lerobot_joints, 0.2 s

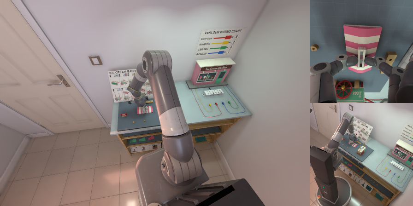R joints 6 50 15 100 -50 46 37, 603 -6 41, -3 -21 -98, 97 -23 2, 13, tips 0 -20 158, 30 124 158, 0 17 161, -30 122 159. Torso joints 869. Base. Head -21 52. Camera 10 129 882, 58 -23 -78, -36 -93 0
{"j1.pos": 5.8, "j2.pos": 50.1, "j3.pos": 14.5, "j4.pos": 100.2, "j5.pos": -50.3, "j6.pos": 46.2, "j7.pos": 37.0, "grip.pos": 9, "thumb_x.pos": 0.0, "thumb_y.pos": -19.8, "thumb_z.pos": 158.4, "index_x.pos": 30.3, "index_y.pos": 123.9, "index_z.pos": 157.7, "middle_x.pos": 0.0, "middle_y.pos": 16.6, "middle_z.pos": 160.7, "ring_x.pos": -30.3, "ring_y.pos": 122.1, "ring_z.pos": 159.4, "t1.pos": 869.3, "forward.pos": 0.0, "left.pos": 0.0, "turn_left.pos": 0.0, "pan.pos": -21.3, "tilt.pos": 51.7}

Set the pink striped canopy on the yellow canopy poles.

{"j1.pos": 5.7, "j2.pos": 50.2, "j3.pos": 14.5, "j4.pos": 100.2, "j5.pos": -50.4, "j6.pos": 46.1, "j7.pos": 37.0, "grip.pos": 0, "thumb_x.pos": 0.0, "thumb_y.pos": -17.8, "thumb_z.pos": 156.4, "index_x.pos": 30.3, "index_y.pos": 122.0, "index_z.pos": 159.7, "middle_x.pos": 0.0, "middle_y.pos": 11.6, "middle_z.pos": 157.7, "ring_x.pos": -30.3, "ring_y.pos": 121.1, "ring_z.pos": 159.4, "t1.pos": 869.2, "forward.pos": -0.1, "left.pos": 0.0, "turn_left.pos": 0.0, "pan.pos": -21.2, "tilt.pos": 51.7}
